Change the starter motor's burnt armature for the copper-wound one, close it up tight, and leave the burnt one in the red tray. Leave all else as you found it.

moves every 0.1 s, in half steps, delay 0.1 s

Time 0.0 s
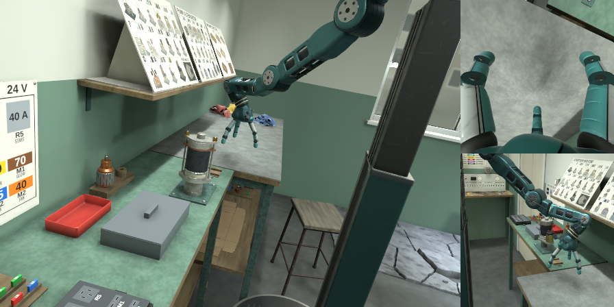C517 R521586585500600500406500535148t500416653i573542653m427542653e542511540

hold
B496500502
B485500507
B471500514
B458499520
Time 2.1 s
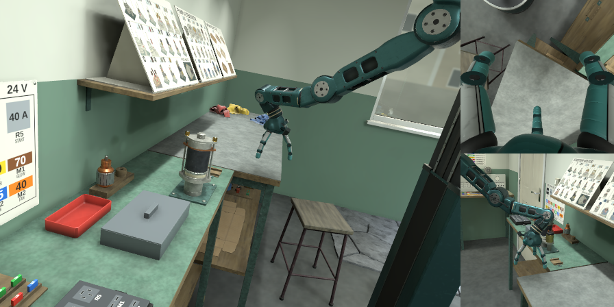C517 R555586557500600500402500519148t500416653i573542653m427542653e582511516

hold
R486496492500492500500t500505500i496498500m504498500
R474492480500484500500t500510500i491495500m509495500
R454486465500472500500t500511500i490494500m510494500
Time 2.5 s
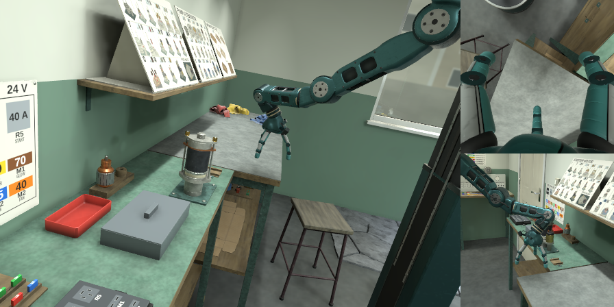C517 R551586555500600500401500513141t500421653i568540653m432540653e581511514

R435480453500462500500t500509500i491495500m509495500
R422476443498456499500t500507500i491495500m509495500
R420474437498454499500t500505500i491495500m509495500
R425470435498456499500t500505500i491495500m509495500
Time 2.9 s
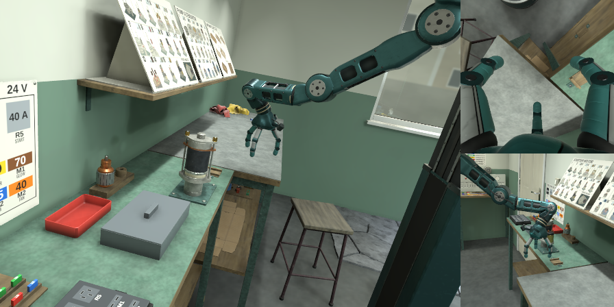C517 R536581543500600499402500482116t500432653i557533653m443533653e573509506

R431466433500456500500t500506500i491495500m509495500
R433462432499456502500t500508500i490495500m510494500
R434458430499458502500t500508500i490494500m510494500
R437458429500458500500t500508500i490494500m510494500
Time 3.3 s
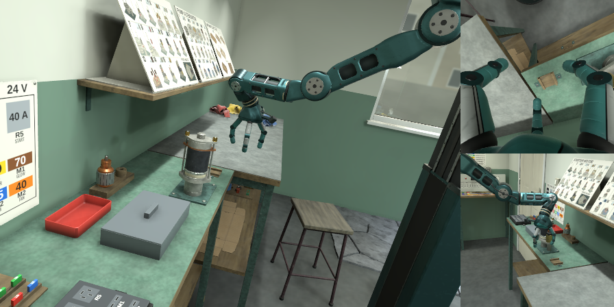C517 R523574531501600499411500455097t500439653i547527653m453527653e568508498

R438458427500458500500t500508500i490494500m510494500
R440458426500458500500t500508500i490494500m510494500
R445454426500458500500t500508500i489494500m511494500
R452450425500460500500t500511500i489494500m511494500
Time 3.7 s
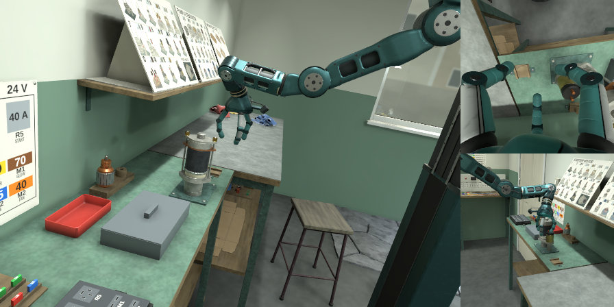C517 R510565515501600500429501430072t500449653i536521653m464520653e562505488

R457448423500460500500t500512500i489493500m511493500
R460450420499458502500t500512500i489493500m511493500
R464458417499456502500t500513499i495497499m505497499
R469476415499456502500t500513499i495497499m505497499
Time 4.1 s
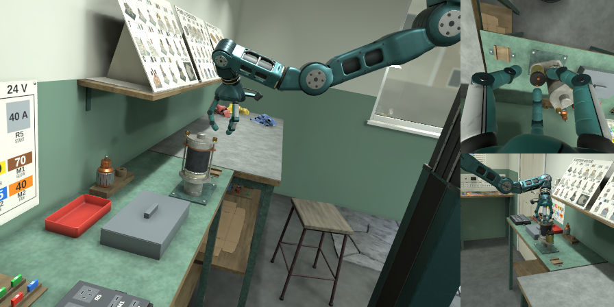C517 R501554498501600500454500411043t500463653i523513653m477513653e558503478

R472492418499458502500t500513500
R479504437500468500500t500501500i496498499m504498499
R487508460500478500500t500502498i491495497m509495497
R493506480t500503500i499500501m500500501
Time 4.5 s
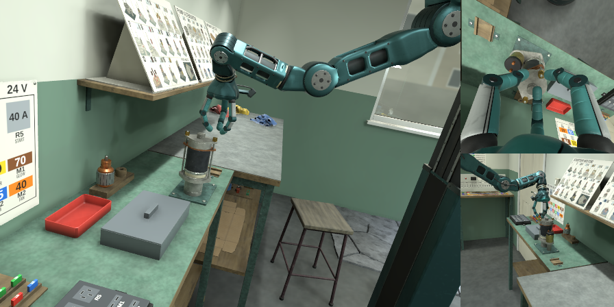C517 R495553482501600500481501402028t500473652i517510651m483510651e557503467

Rt500505499i499499499m501499499
Rt500507499i497498498m503498498
Rt500501501i502501501m498501501
Rt500500501i499500500m501500500
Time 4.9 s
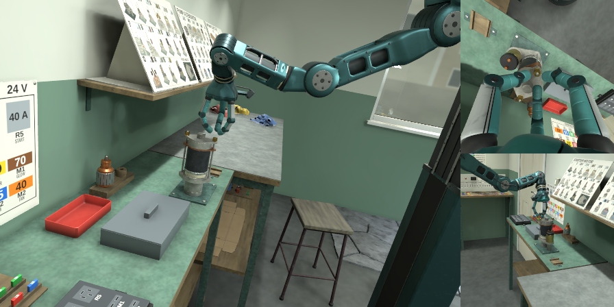C517 R495553481500600500482500402020t500479651i515509650m485509650e557503467

R502508501500498500500i503502502m497502502
R501514503t500502500i499499500m501499500
R503522503t500501500i502501501m498501501
R503524503
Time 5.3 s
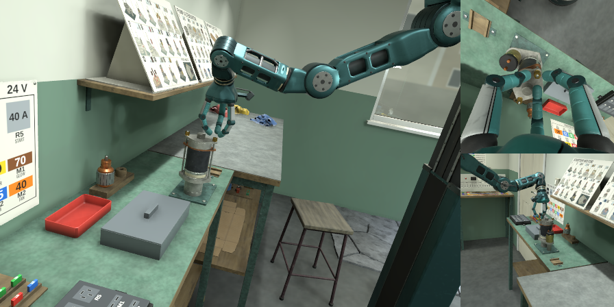C517 R495555481500600500483500401022t500479652i516509652m484509652e558503467

R502520501
R500512500
hold
hold
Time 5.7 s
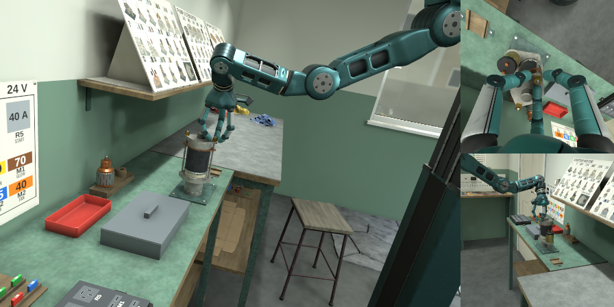C517 R496559482500600500483500401024t500480652i518510652m482510652e558504467

hold
Rt500504500i496498500m504498500
hold
Rt500504500i496498500m504498500
Rt500504500i496498500m504498500
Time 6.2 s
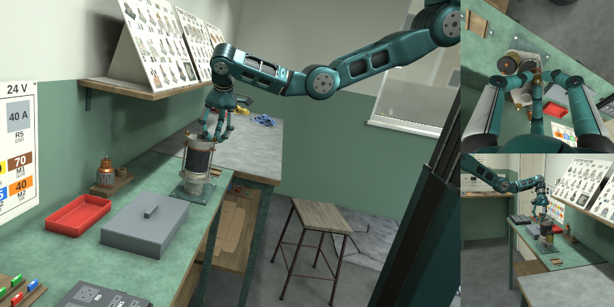C517 R496559482500600500483500401018t500483652i515509652m485509652e558504467

Rt500504500i496498500m504498500
Rt500504500i496498500m504498500
Rt500504500i496497500m501500500
Rt500505500i500500499
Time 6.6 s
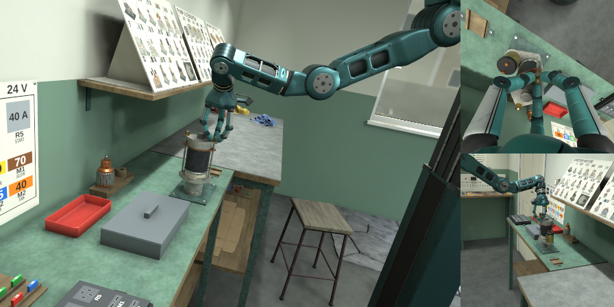C517 R496559482500600500483500401011t500487653i512507653m488507653e558504467

Rt500507496i489494494m511493494
Rt500515491i479488486m522487486
Rt500515490i478488485m522487485
hold
R500500500500488500500i479488485m522488485
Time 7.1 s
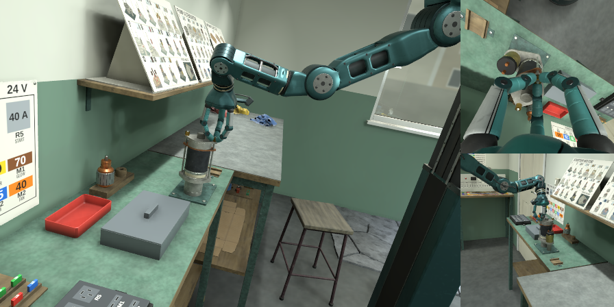C517 R496559482500600500483500401007t500489652i511506652m489506652e558504467

R500500500500466500500t500515491i478488485
R500500500500444500500t500516491m522487485
R500500500499426502500i477487484m523487484
R500500500499418502500
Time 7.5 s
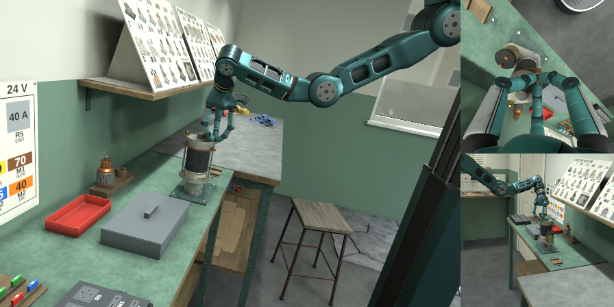C517 R496559482501600500513500401007t500489651i511506652m489506652e562509467

R500500500500416500500t500518489i475486482m525486482
R500500500500416500500t500520487i473485479m527485479
R500500500500416500500i472485479m528484479
R502500501500414500500
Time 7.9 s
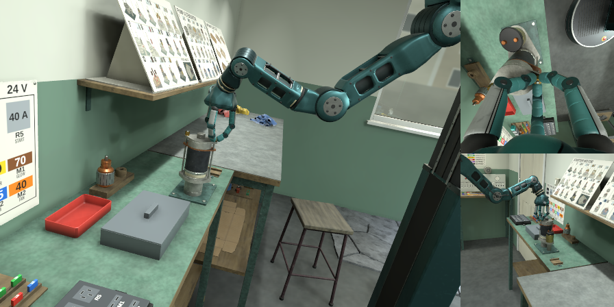C517 R495559482500600500568500427006t500490651i510506652m489506652e570518469

R502500501499414502500
R502498501499434502500
R502498501500468500500
R502500501500492500500
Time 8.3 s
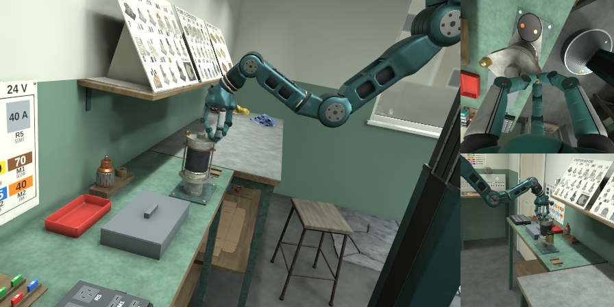C517 R495559482500600500596500472006t500490651i510506652m489506652e575522473

hold
hold
hold
R502498501500506500500t500515491i479488485m522488485
R502498501500512500500t500505497i492496496m508496496
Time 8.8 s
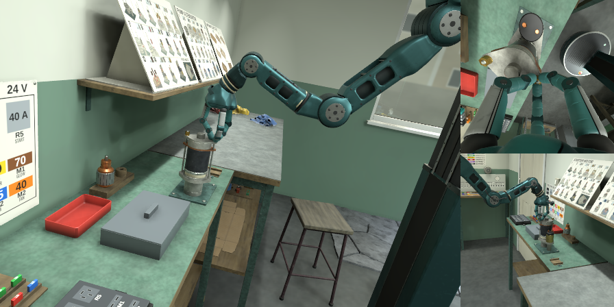C517 R495559482500600500596500473006t500490651i510506652m489506652e575522473

R502496501500510500500t500499500i501500500m499500500
R502494501500510500500t500499500
R502492501500526500500t500499500i501501500m499501500
R500492500500548500500t500499499i502501499m499501499
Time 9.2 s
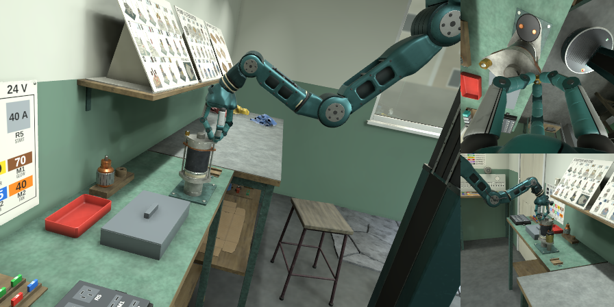C517 R496558482500600500594500465011t500487652i512507652m487507653e575522473

R501494498501576498500t500495499i505503500m496502499
R501498498501598498500t500494500m496503499
R498500499500610500500t500495501i504502501m496502500
R498500499502614501500
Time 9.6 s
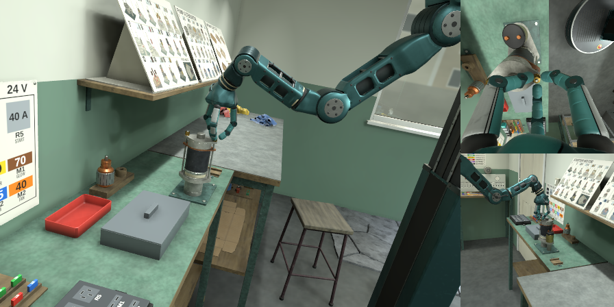C517 R496557482500600499564499423019t500483651i515509652m484509652e570518469

R498500499503612499500t500499501
R498500499501608498500i501501500
R499502502500592500500
R499504502500574500500m500500501
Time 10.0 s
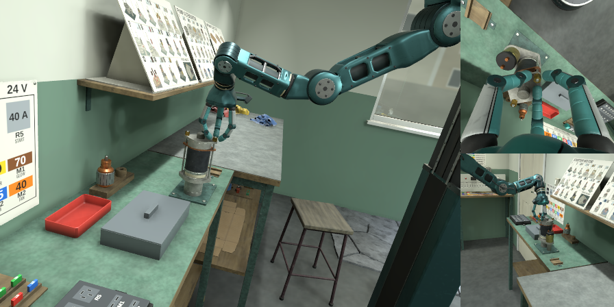C517 R496558481500600500487500401023t500480652i517510652m482510652e559505467

R499508502500564500500
R500504500500550500500
R502504501500526500500
hold
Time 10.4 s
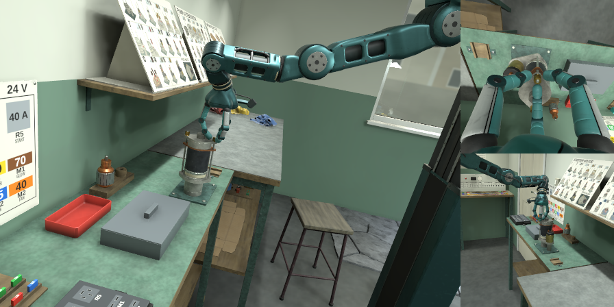C517 R496559482500600500442500418022t500480652i518510652m484509652e551491468

Rm497502501
hold
Rt500505500i496498500m503498501
hold
Rt500505500i496498500
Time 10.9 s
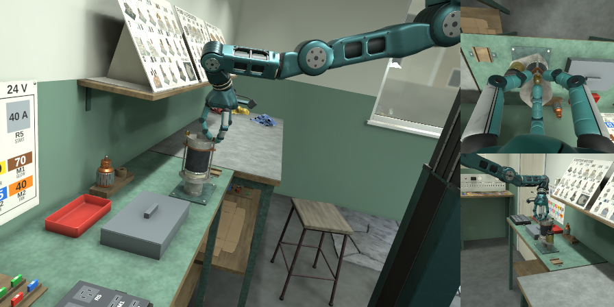C517 R496559482499600500440500420017t500484653i515509652m486508653e550490469

Rt500505500i496498500m505497500
Rt500505500i496498500m505497500
Rt500505500i496497500m505497500
Rt500507496i490494495m510494494
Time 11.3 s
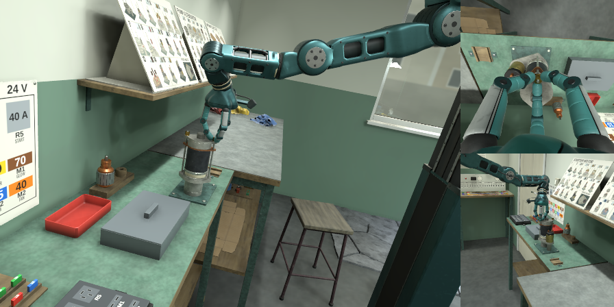C517 R495559482499600500440500420011t500487654i513508653m489506654e550490469

Rt500516490i480488486m520488485
Rt500523485i471484477m529483476
Rt500522486i473484478m528484477
R500500500500488500500i473485479m527484478
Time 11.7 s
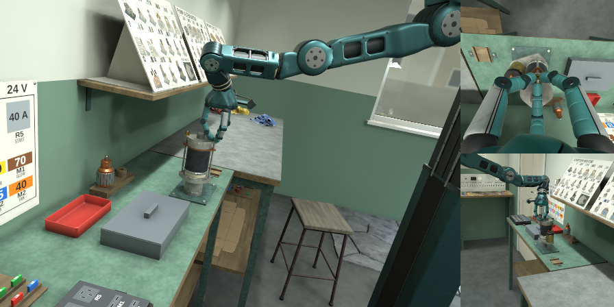C517 R495559482500600500440500420007t500489652i511506652m490506652e550490469

R500500500500462500500t500521487
R500500500500436500500m527485479
R501500498500412500500
R501500498500394500500
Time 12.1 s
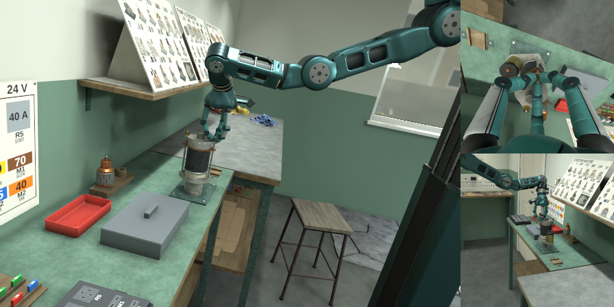C517 R495559482500600499479499402006t500489652i511506652m491505652e558503467

R502500501500388500500
R502500501500388500500
R502500501500386500500
R504500502499386502500
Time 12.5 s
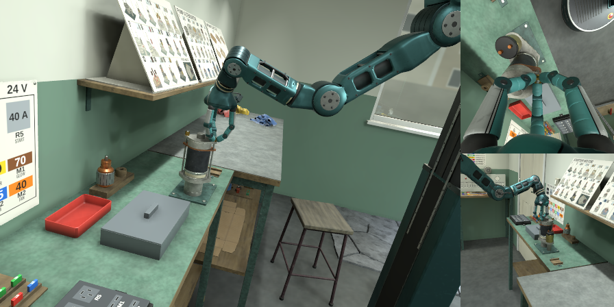C517 R495559481501600500558499418006t500489652i511506652m490506652e569517469

R504500502499386502500
R503500503499402502500
R501500503499442502500
hold
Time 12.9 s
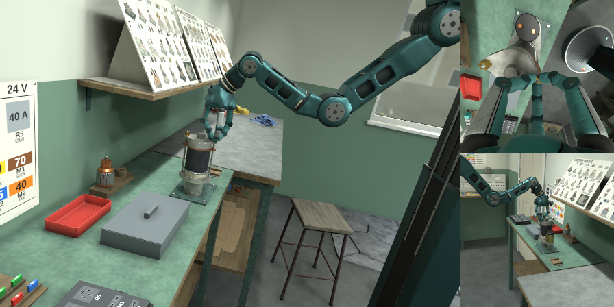C517 R495559481500600501595500469006t500489652i511506652m490506652e574522472

hold
R501498503498506499500t500519488i476486482m525486481
R501498503498512499500t500509495i488493493m512493493
R501496503500512500500t500499500i500500501m500500501
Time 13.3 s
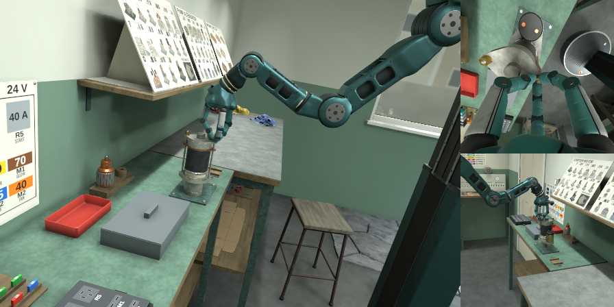C517 R495559481500600500595500470007t500489652i511506652m490506652e575522473

R501492503500512500500i501500500m499500500
R501492503500526500500t500499500i501501500m499500500
R502492501500546500500t500498499i502501499m500500498
R500496500498576499500t500496499i504502499m499501498
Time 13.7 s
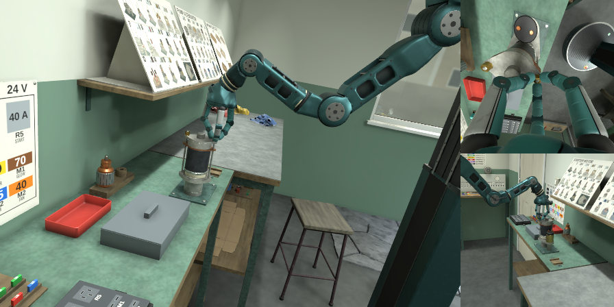C517 R496558482500600500589500455012t500487652i512507652m487508654e574521472

R500500500498600499500t500494500i505503500m495503498
R498500499501610498500m494503500
R498500499503612499500
R498498499502612501500m498501501
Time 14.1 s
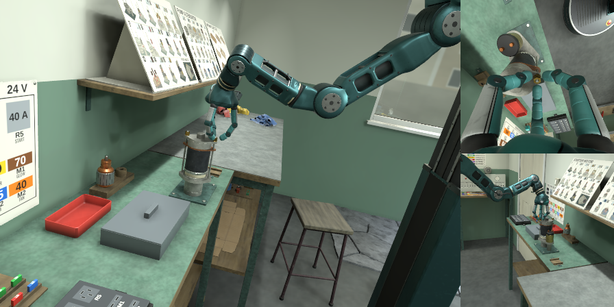C517 R496557482500600499537499407022t500481652i517510652m483510652e568516468

R498500499500610500500
R500502500501594498500m501500500
R499504502501574498500t500499500
R500508500500564500500
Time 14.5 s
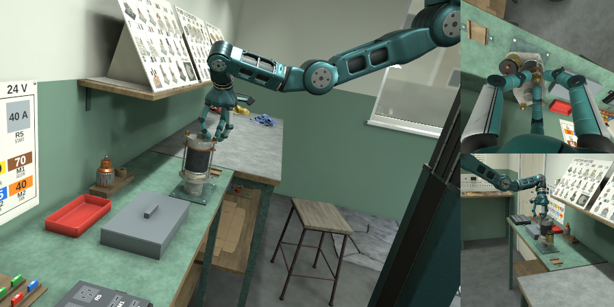C517 R496558482500600500459500409024t500480652i517510652m482510652e554498468

R500506500500550500500
R502504501500524500500
R499502502500506500500
Rm497502501
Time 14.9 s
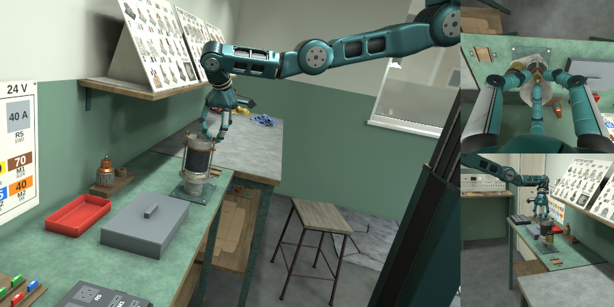C517 R496559482500600500440500420022t500479652i517510652m485509651e550489469

Rm497502502
Rm496502502
Rt500504500i497498500m501499501
Rm502499501
Rt500504500i496498500m503498500
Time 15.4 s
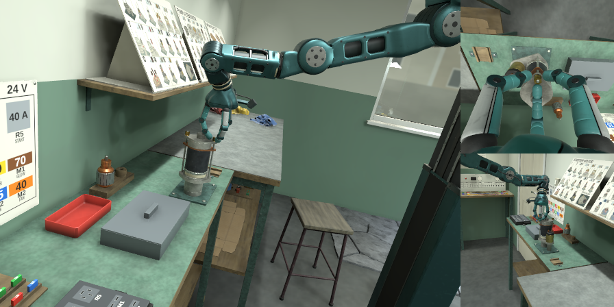C517 R496559482500600500440500420018t500482652i516509652m486508652e550489469

Rt500504500i496498500m503498500
Rt500504500i496498500m504498500
Rt500504500i501500500
Rt500504500m499500500
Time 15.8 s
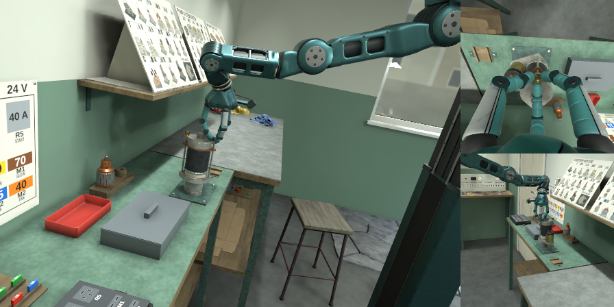C517 R495559482500600500440500420012t500486652i513508653m488507653e550489469

Rt500504498i493496496m506496496
Rt500512493i482490490m517490489
Rt500515491i478487487m521488486
R500500500500486500500t500514492
R500498500500458500500i481489488
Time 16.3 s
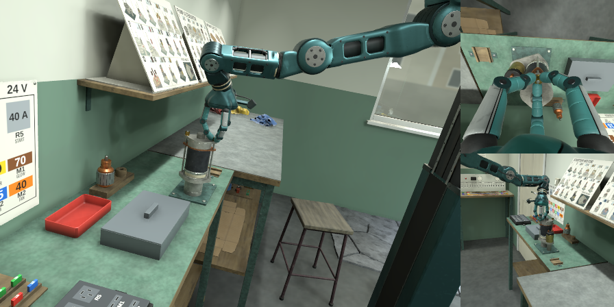C517 R495559482500600500441500419008t500489651i512507652m490506651e551491468

R500498500500430500500t500514492i480488487m520488486
R500500500500406500500
R501500498500392500500t500515491i478488486m522487485
R503500499499388502500t500518489i476486483m524486482
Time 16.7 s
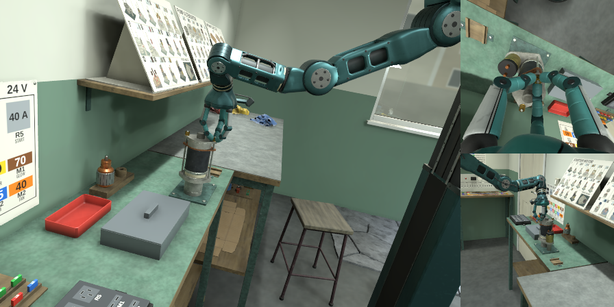C517 R495559482500600500483500402007t500489651i512507652m490506651e558504467

R502500501499388502500t500520488i473485481m526485480
R502500501500388500500i474485481
R502500501500386500500
R504500502500386500500
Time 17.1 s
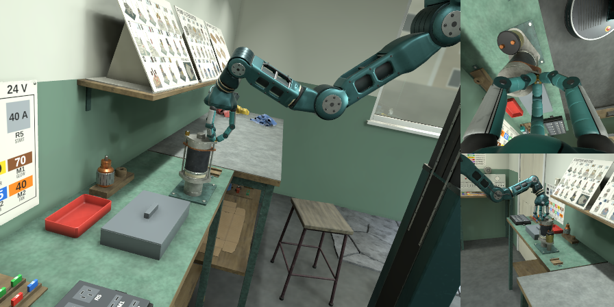C517 R495559481501600500569500428007t500489651i511506651m490506651e572519470

R502498501499408502500
R501498503499452502500
hold
hold
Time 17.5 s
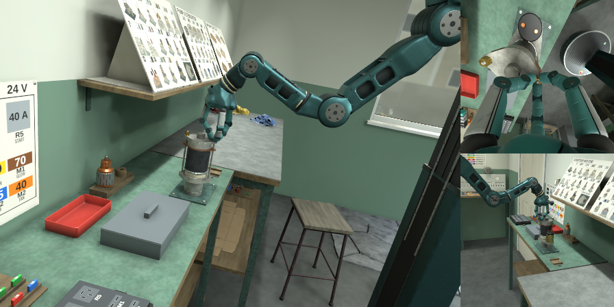C517 R495559481500600501596500472007t500489651i511506651m490506651e575522473

R501498503498506499500t500516491i479488486m522487485
R501498503498512499500t500506497i491495495m509495495
R501494503498512499500t500499500i501500500m499500500
R501492503500510500500t500499500
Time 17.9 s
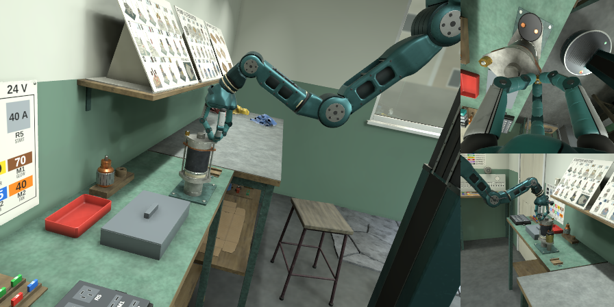C517 R495559481500600500595500468008t500488651i511506652m489506652e575522473

R502492501500526500500t500498500i502501500m499500500
R503492499500548500500t500498500i502501500m500500499
R501496498500576500500t500495500i504502500m497502499
R500500500501598498500t500495500i504502500m496503499
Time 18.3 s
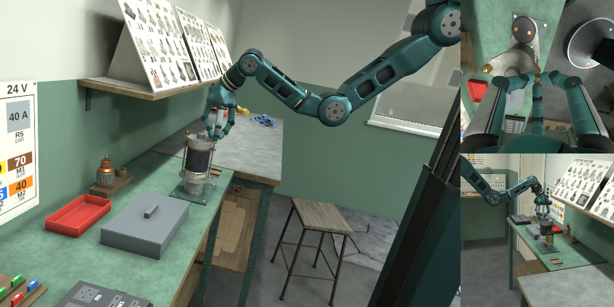C517 R496557482500600500587500450013t500486652i513507652m487508652e574521471

R498500499501610498500m496502500
R498500499500614500500t500497501i502501501
R498500499500612500500m499501501
R498500499501608498500i501501501
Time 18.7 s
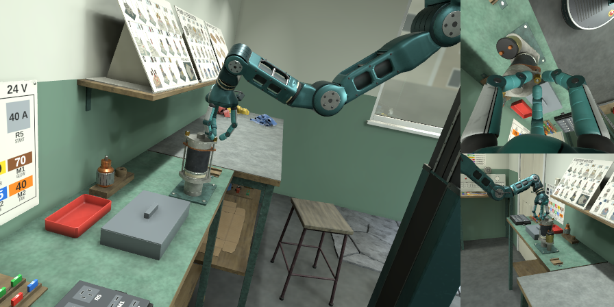C517 R496557482500600499517499401022t500481652i517510652m483510652e562509467

R500500500503592499500
R499504502502576501500
R499508502500566500500
R500506500498550499500
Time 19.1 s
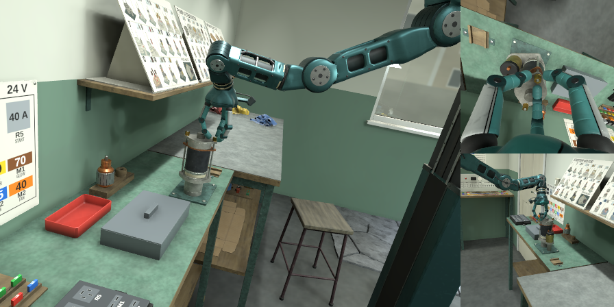C517 R495558482500600500454500411023t500480653i517510653m483510652e552494468

R502504501500524500500
Rm498501501
Rm497502501
hold
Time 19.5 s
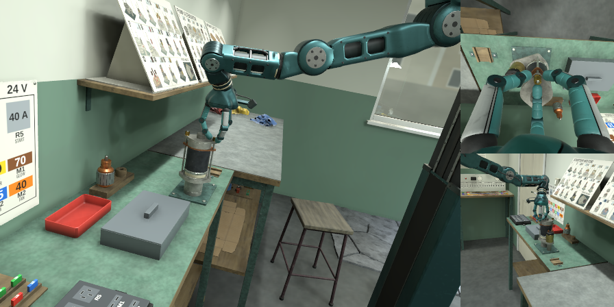C517 R496559482500600500440500420022t500480653i517510653m484509652e550490468

Rt500505500i495497500m502499501
hold
Rt500505500m503498501
Rt500505500i495497500m504498500
Rt500505500i499500500m504497500
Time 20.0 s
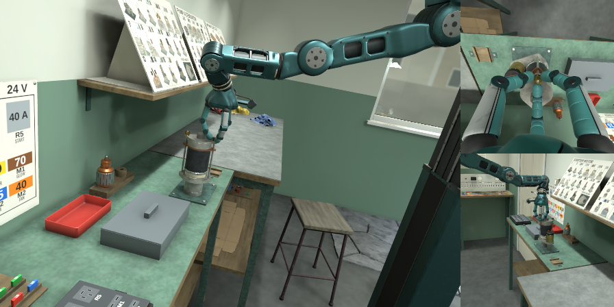C517 R496559482500600500440500420014t500485653i514508653m487508653e550490469

R500500500t500505500m505497500
Rt500505497i491495495m507496496
Rt500513492i480488488m517490489
Rt500517490i476486484m521488485
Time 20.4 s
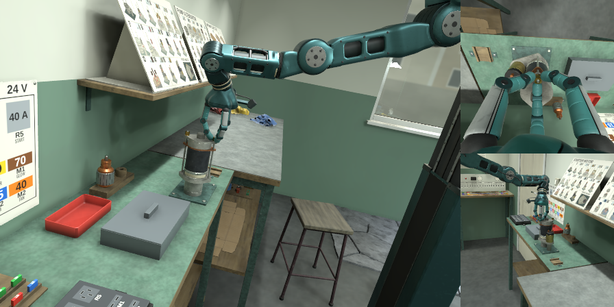C517 R496559482500600500440500420010t500488653i513507653m489506653e550489469

Rt500516491i478487485m520489486
R500498500500484500500i479488486
R500498500500458500500
R500498500500430500500
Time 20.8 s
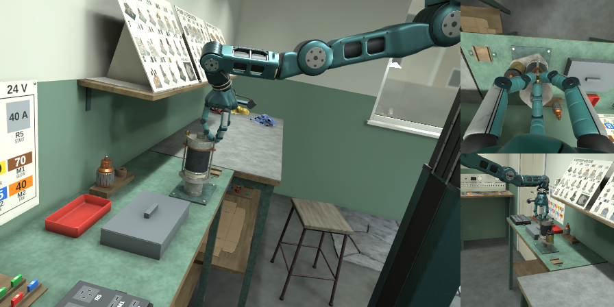C517 R495559482500600500447500415007t500489652i511507652m490506652e553495468

R500500500500406500500
R500500500500394500500t500516491i478487485m520489486
R502500501500388500500t500518489i475486482m523487483
R502500501500386500500t500520487i473484479m525486480
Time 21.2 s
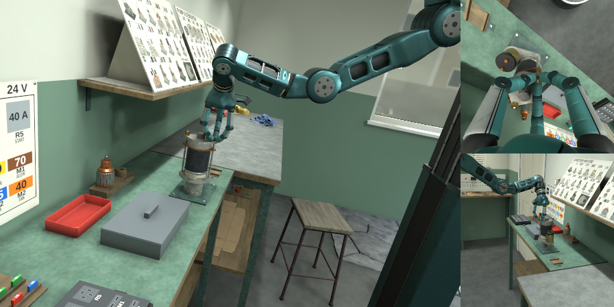C517 R495559482500600500503500400007t500489652i511507652m490506652e561508467

R502500501499388502500t500521487i472484479m527485479
R502498501499388502500
R504498502500386500500
R502498501499408502500
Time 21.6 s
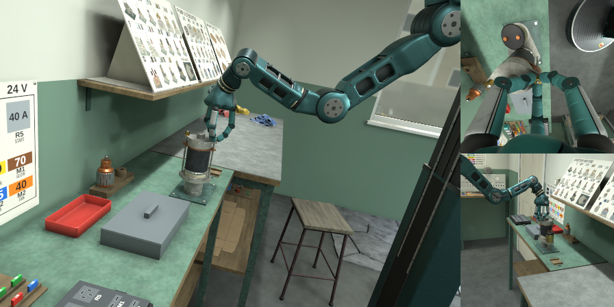C517 R495559481500600500576500435007t500489652i511506652m490506652e572520470

R501498503499452502500
hold
hold
R501498503498508499500t500517490i477487484m522488484
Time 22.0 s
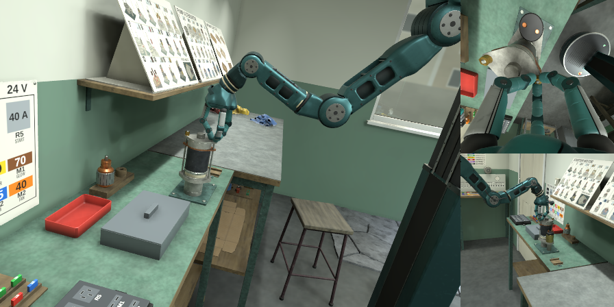C517 R495559481500600501596501473007t500489652i511506652m490506652e575522473

R501496503498512499500t500507497i491495495m509495495
R501494503498510499500t500499500i501500500m500500501
R502492501500510500500t500499500m499500500
R502490501500526500500t500498499i501501499m499500499
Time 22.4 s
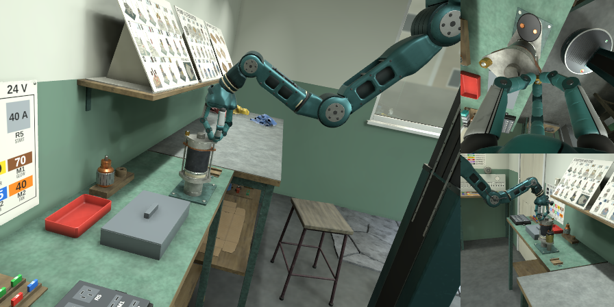C517 R495558482500600500594500467010t500487652i512507653m488507653e575522472

R500492500500548500500t500498499i502501499m500500498
R501496498500576500500t500495500i505503500m497502499
R501500498501600498500t500494501i505503501m495503500
R498500499501610498500
